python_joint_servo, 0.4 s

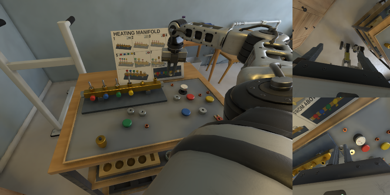R joints 71 83 -71 80 -92 89 -133, 388 -555 918, 0 0 -100, -78 -63 0, 15. L joints -25 125 38 115 122 -83 43, 364 275 1073, 0 0 -100, 0 -100 0, 110. Torso joints 392. Base. Head -47 43. Camera 97 -60 1270, 50 -53 -69, -73 -69 0
right.servo_j([1.231, 1.456, -1.248, 1.393, -1.605, 1.550, -2.323])
right.gripper.move(0.015)
left.servo_j([-0.438, 2.189, 0.667, 2.015, 2.129, -1.456, 0.746])
left.gripper.move(0.110)
torso.move(0.392)
base.move(0.000, 0.000, 0.000)
head.move(-0.814, 0.756)

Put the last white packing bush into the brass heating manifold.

right.servo_j([1.408, 1.266, -1.301, 1.482, -1.630, 1.684, -2.180])
right.gripper.move(0.012)
left.servo_j([-0.439, 2.187, 0.666, 2.016, 2.128, -1.455, 0.747])
